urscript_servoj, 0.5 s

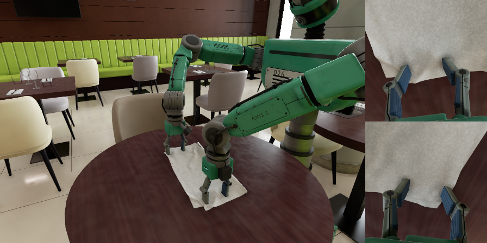R joints 103 18 52 85 -73 -58 -33, 557 -150 762, 1 0 -100, 100 1 1, 56. L joints 105 16 47 85 -68 -55 -35, 556 153 762, 0 0 -100, -100 0 0, 57. Torso joints 239. Base. Camera 857 576 1219, -39 -84 -38, -91 42 -1
servoj([1.7907, 0.3214, 0.9107, 1.4774, -1.2729, -1.0119, -0.5783]) # right
rq_move(131) # right
servoj([1.8399, 0.2834, 0.8228, 1.4757, -1.1821, -0.9578, -0.6022]) # left
rq_move(130) # left
set_torso([0.239])
set_base([0.000, 0.000, 0.0000])

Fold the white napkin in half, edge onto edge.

servoj([1.8058, 0.3480, 0.8863, 1.5172, -1.2714, -0.9967, -0.4932]) # right
rq_move(132) # right
servoj([1.7935, 0.2505, 0.8659, 1.3802, -1.1785, -1.0026, -0.7126]) # left
rq_move(131) # left
set_torso([0.238])
set_base([0.000, 0.000, -0.0002])
